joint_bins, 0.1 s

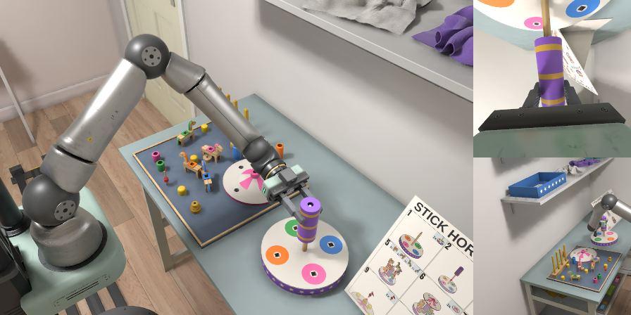R joints -16 50 -34 106 -75 54 -34, 533 -305 957, -2 -98 -22, 100 -2 -1, 43. Torso joints 501. Camera 55 -749 1708, 40 63 -67, 83 -56 -3

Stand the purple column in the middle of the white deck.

129 134 129 127 128 127 133 77 128
